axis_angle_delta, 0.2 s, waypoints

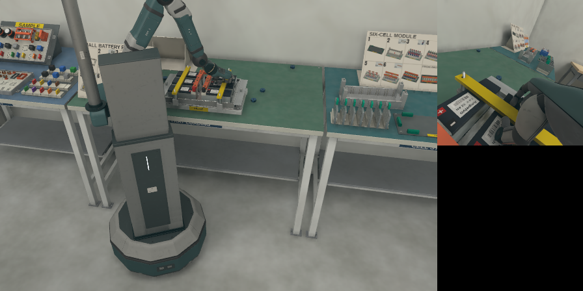R 160 -461 945, 35 -12 -93, -30 -95 1, 17, tips 19 24 107, 17 67 108, 6 45 63. Base. Camera -1535 9 1947, 76 -19 -63, -26 -97 -1

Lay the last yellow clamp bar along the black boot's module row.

position: 0.0 0.0 0.0; rotation: 0.16 0.78 -0.60 0.2; gripper: 2.1; thumb: -0.1 -0.3 0.1; index: -0.1 0.4 0.0; middle: 0.0 -0.1 0.6
base: 0.0 0.0 0.0
